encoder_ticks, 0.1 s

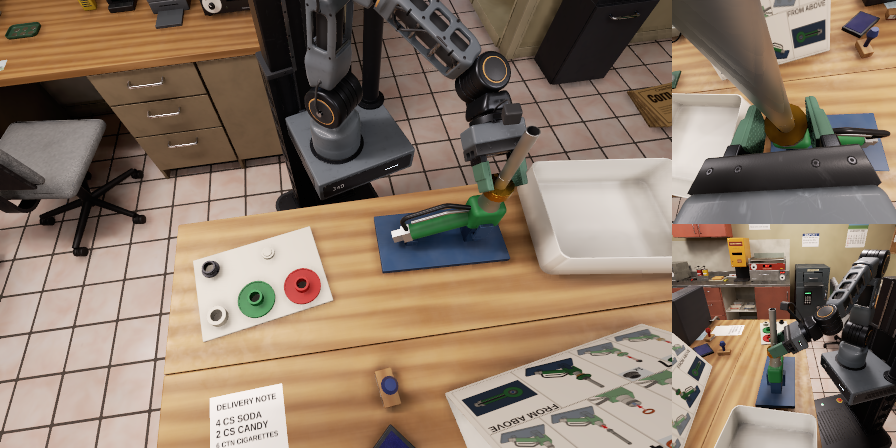R joints -34 -4 122 102 -41 101, 496 147 213, 86 -19 -47, -22 -98 0, 50. Torso joints 428. Base. Camera 730 -246 741, -46 15 -87, 39 92 -5
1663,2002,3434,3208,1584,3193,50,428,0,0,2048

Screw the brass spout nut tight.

1608,2114,3309,3307,1320,3276,44,428,0,0,2048
